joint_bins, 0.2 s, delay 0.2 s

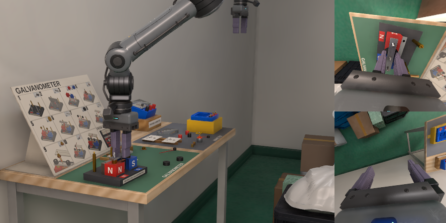R joints -30 108 15 103 -71 11 112, 392 -525 427, 0 0 -100, 0 100 0, 94. L joints 9 58 -31 54 -55 -14 -28, 310 613 80, 0 0 -100, 100 2 0, 24. Torso joints 726. Base. Camera -483 1720 452, 49 -85 -18, -87 -50 1

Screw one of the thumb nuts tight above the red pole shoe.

128 128 128 128 128 128 128 255 120 137 133 145 123 127 139 120 128 128 128 128
